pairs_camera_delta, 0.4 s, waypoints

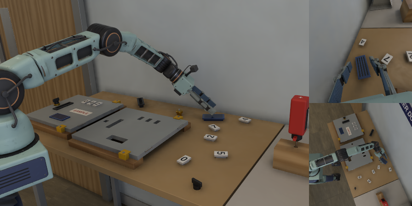R 237 16 1282, 75 65 10, -18 35 -92, 67. Base. Camera 533, -7 -94 -34

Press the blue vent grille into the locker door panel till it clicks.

position x=+5 y=+20 z=+8 rotation rx=+0.1 ry=+0.0 rz=-0.2
